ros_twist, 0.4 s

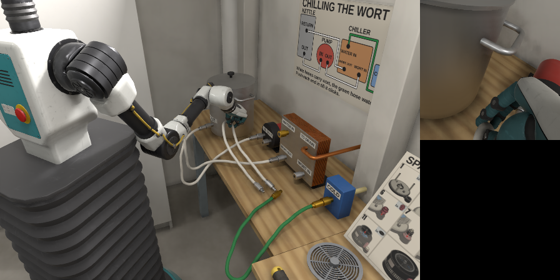R 618 -203 120, 13 29 -95, 90 -44 -1, 1, tips 12 38 124, 26 49 125, 3 58 126, -10 43 56, -22 42 51. Base. Camera -411 -723 726, 73 45 -51, 50 -87 -5

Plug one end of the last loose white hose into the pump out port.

twist: {linear: {x: 0.026, y: 0.042, z: -0.064}, angular: {x: 0.02, y: -0.02, z: -0.18}}
gripper: {position: 0.000}
thumb: {thumb_x: 0.000, thumb_y: 0.000, thumb_z: 0.000}
index: {index_x: 0.000, index_y: 0.000, index_z: 0.000}
middle: {middle_x: 0.000, middle_y: 0.000, middle_z: 0.000}
ring: {ring_x: 0.000, ring_y: 0.000, ring_z: 0.000}
little: {little_x: 0.000, little_y: 0.000, little_z: 0.000}
cmd_vel: {linear: {x: 0.000, y: 0.000}, angular: {z: 0.000}}
